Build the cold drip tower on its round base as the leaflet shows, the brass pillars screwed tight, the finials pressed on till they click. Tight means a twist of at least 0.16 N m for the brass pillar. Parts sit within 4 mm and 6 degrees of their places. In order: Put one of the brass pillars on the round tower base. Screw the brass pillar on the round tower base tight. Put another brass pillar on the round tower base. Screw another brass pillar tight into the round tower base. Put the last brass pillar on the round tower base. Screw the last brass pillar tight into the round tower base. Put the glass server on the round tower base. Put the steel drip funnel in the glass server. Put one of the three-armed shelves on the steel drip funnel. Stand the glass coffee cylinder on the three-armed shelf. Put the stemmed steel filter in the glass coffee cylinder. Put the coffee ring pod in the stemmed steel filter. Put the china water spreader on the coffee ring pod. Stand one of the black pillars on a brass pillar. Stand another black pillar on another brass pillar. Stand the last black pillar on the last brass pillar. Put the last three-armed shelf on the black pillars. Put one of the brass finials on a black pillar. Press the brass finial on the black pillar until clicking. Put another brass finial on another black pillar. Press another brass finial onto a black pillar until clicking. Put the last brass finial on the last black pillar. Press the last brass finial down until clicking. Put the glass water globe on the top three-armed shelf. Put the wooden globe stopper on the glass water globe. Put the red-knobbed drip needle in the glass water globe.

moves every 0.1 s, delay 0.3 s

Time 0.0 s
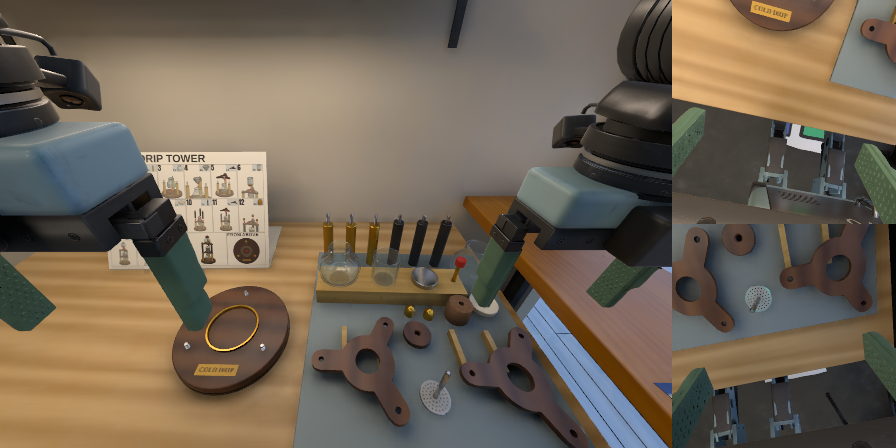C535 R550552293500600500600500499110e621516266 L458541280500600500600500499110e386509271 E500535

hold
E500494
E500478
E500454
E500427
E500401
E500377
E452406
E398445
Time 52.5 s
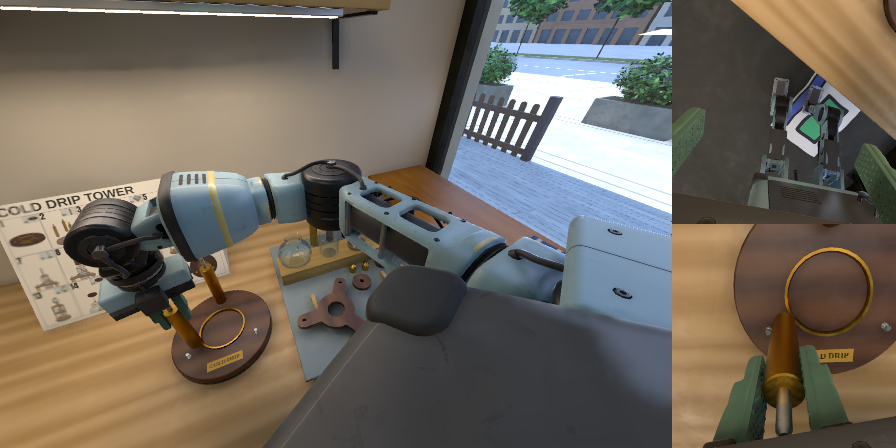C538 R424608314500600501583499555024e498553339 L429543237500600500565500576110e387523184 E450538

R498500496
R498500495
R498500496
R497500496
R497500496499499501500
R497500495
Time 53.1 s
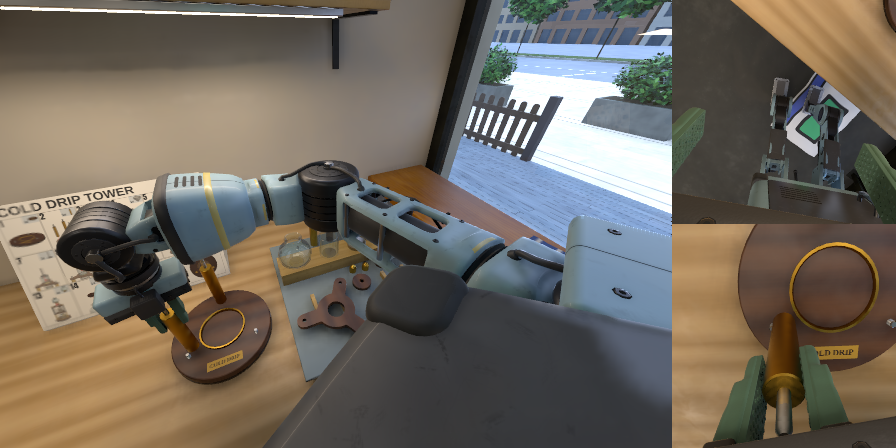C538 R424608313500600501583499555024e497553338 L429543237500600500565500576110e387523184 E450538

R498500495500500500500
R498501496
R498501497
R498502498
R499503499
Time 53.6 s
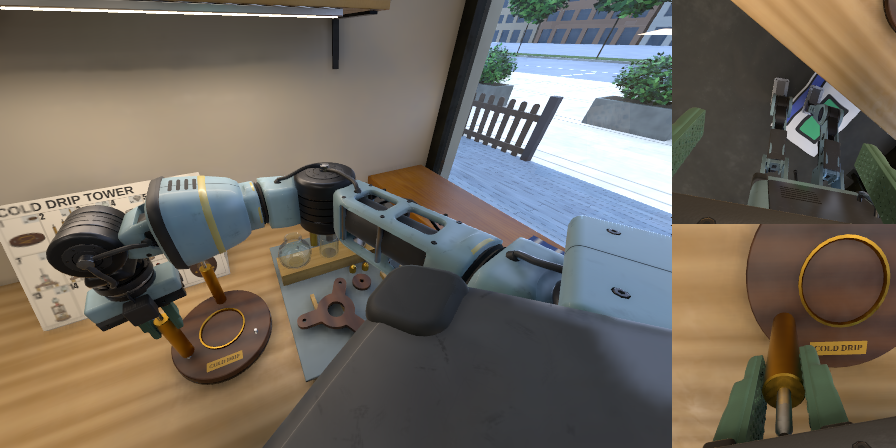C538 R422608310499600501583500556024e495553337 L429543237500600500565500576110e387523184 E450538

R500504500
R500504500
R500503500
R500503500
hold
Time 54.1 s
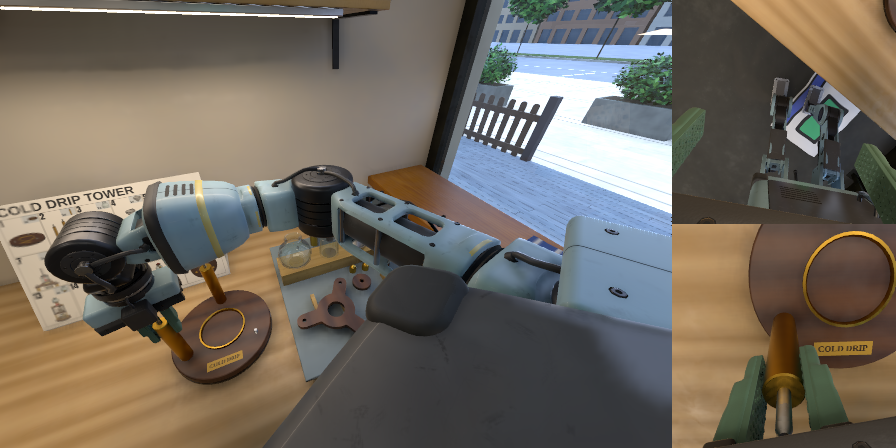C538 R421610310499600501583500556024e494554336 L429543237500600500565500576110e387523184 E450538

hold
hold
R500500499499508500505
R500500499499518500500
R500500498499533500500
R500500498499546500500
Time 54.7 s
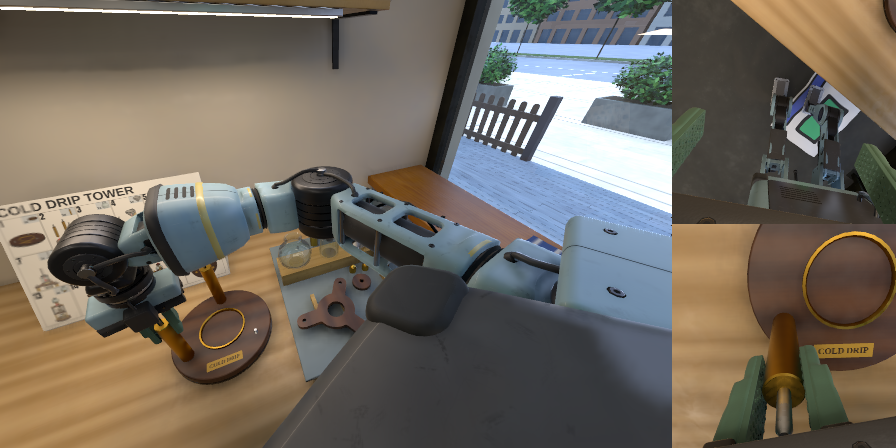C538 R421611310499600501583500556024e494555336 L429543237500600500565500576110e387523184 E450538

R500500499499552501500
R500500499499553501500
R500500499499553500500
R500500499499553500500
R500500499499554501500e500500501
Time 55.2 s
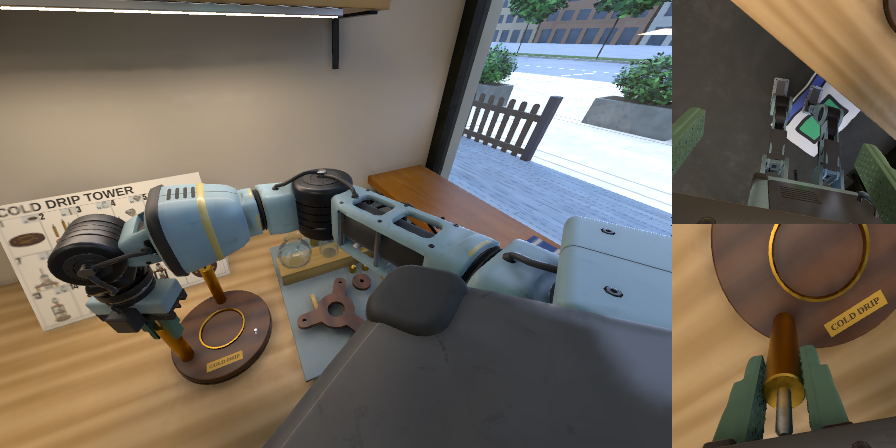C538 R422611310500600500600500491024e494556336 L429543237500600500565500576110e387523184 E450538

R500500499500554500500
R500500499500553500500
R500500499500553500500
R500500499499553500500
R500500499499553500500
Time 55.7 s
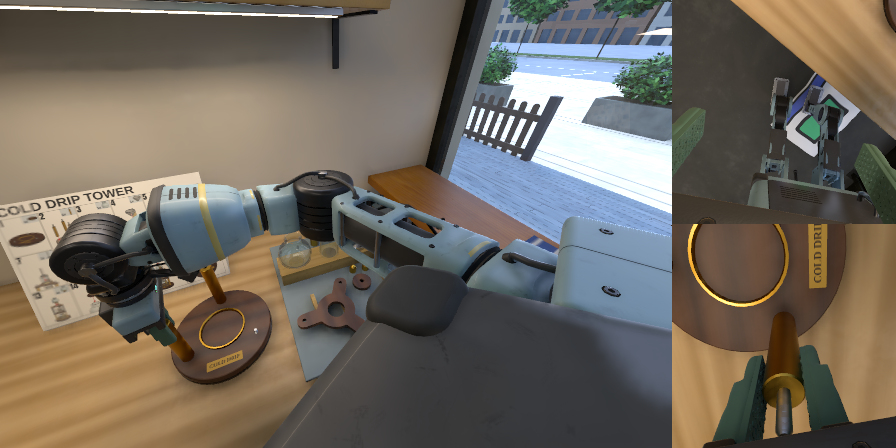C538 R422611310500600500544500410024e495556336 L429543237500600500565500576110e387523184 E450538

R500500499500553500500
R500500499499554500500
R500500499499553500500
R500500499499553500500
R500500499499554500500
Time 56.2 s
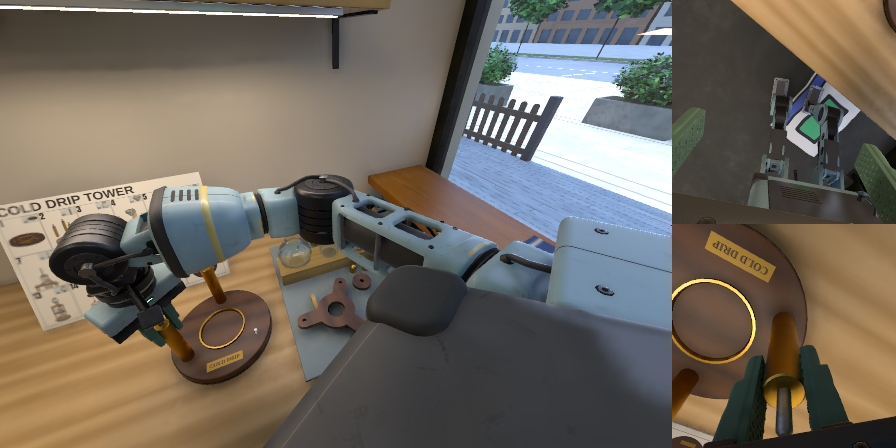C538 R422611310499600500447500415024e495558336 L429543237500600500565500576110e387523184 E450538

R500500499499553500500
R500500499499553500500
R500500499499553500500
R500500499500553500500
R500500499500550500500
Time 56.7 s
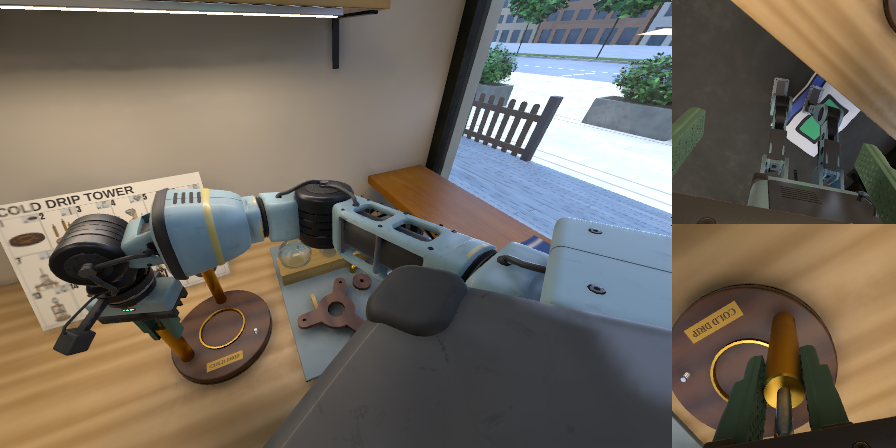C538 R422611309499600500400499500024e495560336 L429543237500600500565500576110e387523184 E450538

R500500499499531500500
hold
R500500499500501500500
R500500499500500500500
hold
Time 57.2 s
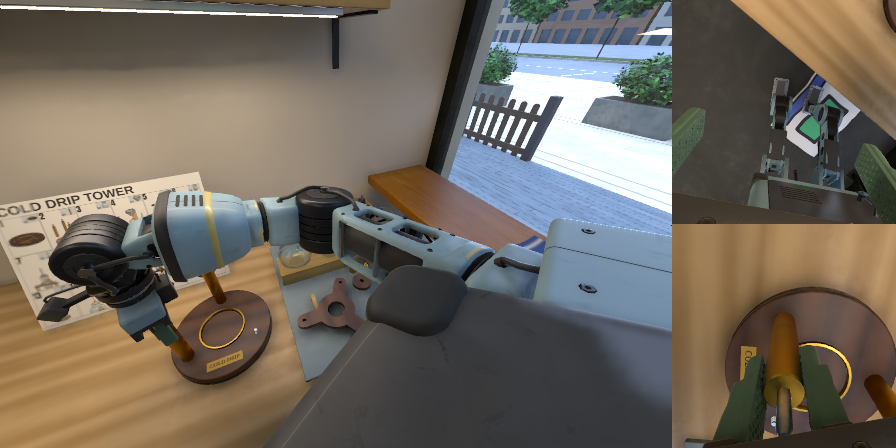C538 R422611309499600500436500577024e495563335 L429543237500600500565500576110e387523184 E450538

R500501499500498500510
R500501500500492500508
R500501500500482500500
R500500501500466500500
R500500501500452500500
R500500500500447500500
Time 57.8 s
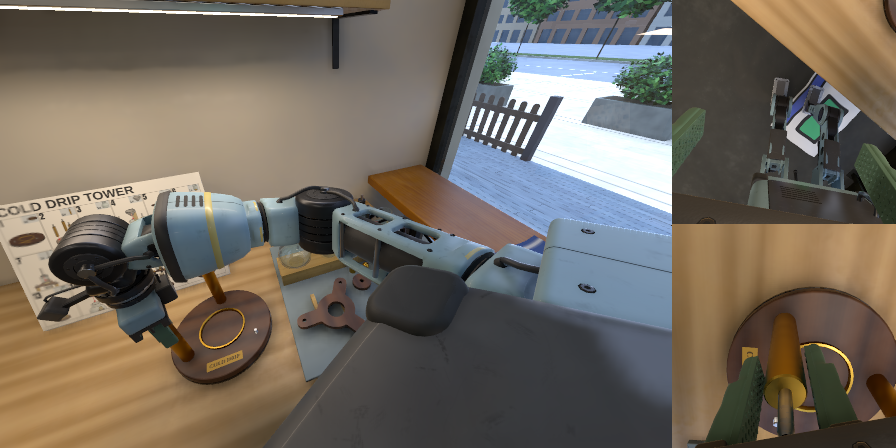C538 R422612309499600500434500575032e495563335 L429543237500600500565500576110e387523184 E450538

R500499500501446500500
R500499500501445500500
R500500500500445500500
R500501500500446500500
R500500500500446500500
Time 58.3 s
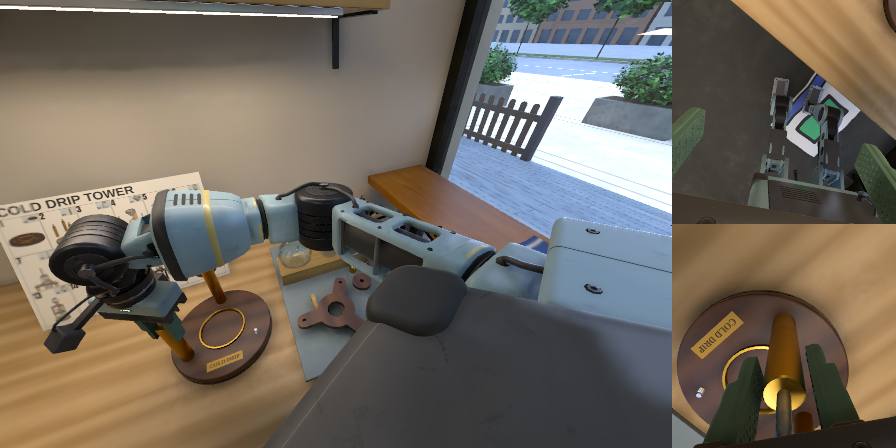C538 R422611309500600500400500499032e495561336 L429543237500600500565500576110e387523184 E450538

R500500500500445500500
R500500500500445500500
R500500500500445500500
R500499500500445500500
R500500500500445500500
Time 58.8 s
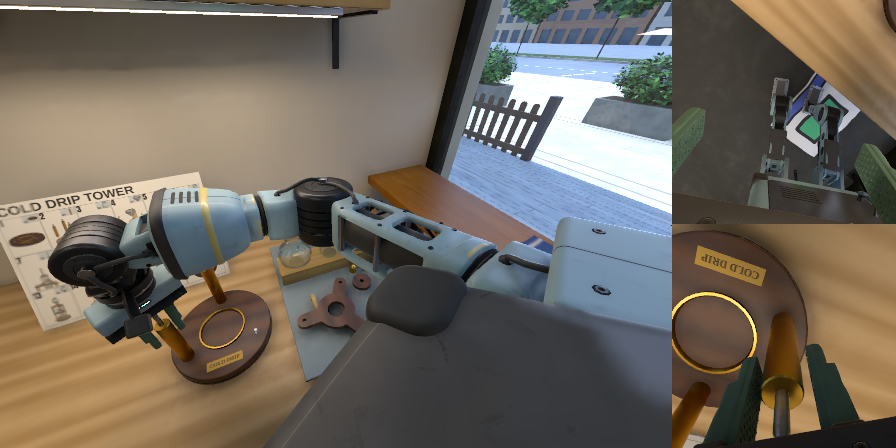C538 R422612309500600500451500413032e494559336 L429543237500600500565500576110e387523184 E450538

R500500500500445500500
R500500500500445500500
R500500500500446500500
R500500500500446500500
R500500501500445500500
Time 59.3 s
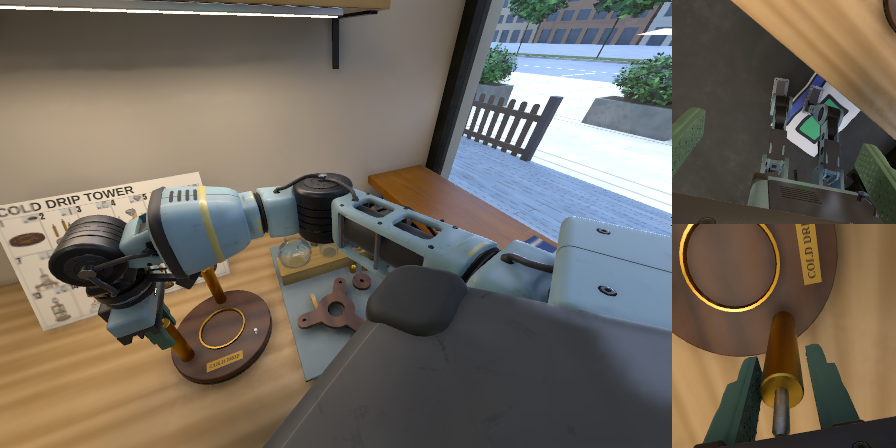C538 R422612309499600500551501414032e495557336 L429543237500600500565500576110e387523184 E450538

R500500500500445500500
R500500500500445500500
R500500500500445500500
R500500500500446500500
R500500500500446500500e499494500
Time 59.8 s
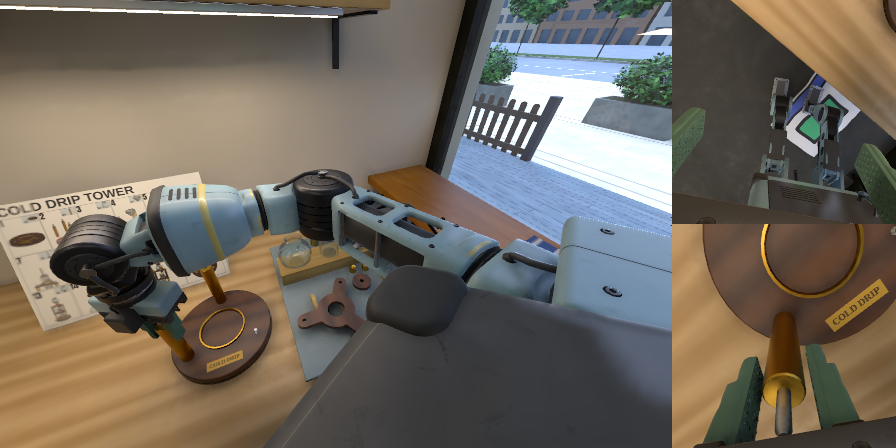C538 R422611309499600500600501501032e495556336 L429543237500600500565500576110e387523184 E450538

R500500500500445500500
R500500500501445500500
R500500500501448500500
R500500500500460500500
R500500500500477500486
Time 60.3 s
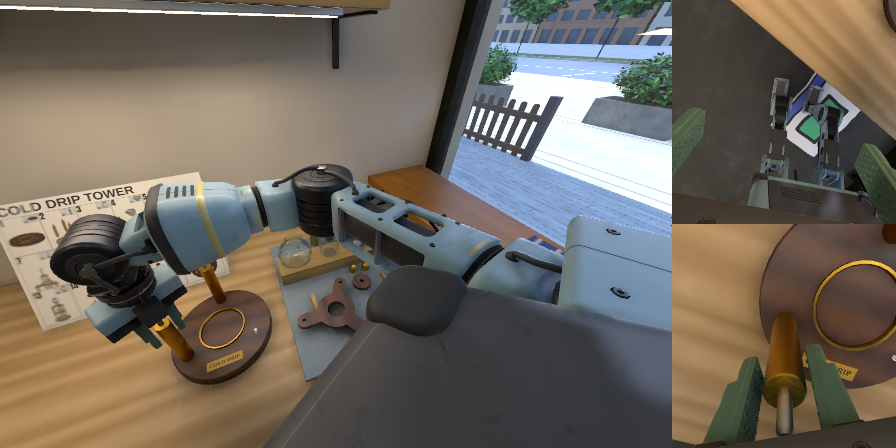C538 R422611309499600500549501587032e495554337 L429543237500600500565500576110e387523184 E450538

R500500500500496500500
R500500500500513500500
R500500499500532500500
R500500499500546500500
R500500499499552500500
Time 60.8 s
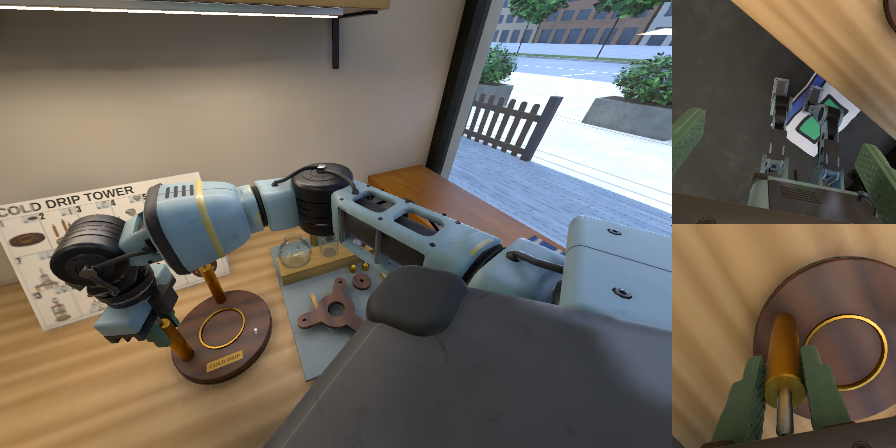C538 R422611310499600500493500600024e495553337 L429543237500600500565500576110e387523184 E450538

R500500499499552500500
R500500499499552500500
R500500499499552500500
R500500499499553500500
R500500499499552500500
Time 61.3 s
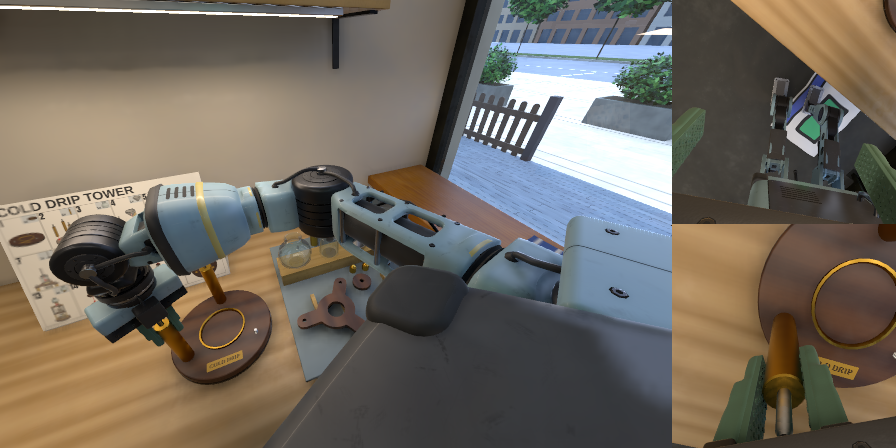C538 R422612310499600500568500573024e494554336 L429543237500600500565500576110e387523184 E450538

R500500499500552500500
R500500499500552500500
R500500499500553500500
R500500499500553500500
R500500499500552501500
